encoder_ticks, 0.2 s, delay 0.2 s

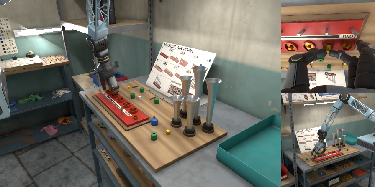R joints -11 58 31 107 -78 33 15, 629 357 72, 20 -2 -98, 11 99 0, 4, tips 0 -16 158, 30 95 176, 0 11 160, -30 95 176. Torso joints 709. Base. Camera 210 -593 523, 48 77 -42, 84 -54 -4
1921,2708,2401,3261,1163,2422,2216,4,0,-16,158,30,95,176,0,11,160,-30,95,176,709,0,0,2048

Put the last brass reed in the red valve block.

1913,2720,2389,3257,1148,2412,2231,0,0,-11,155,30,95,176,0,4,156,-30,95,177,709,0,0,2048
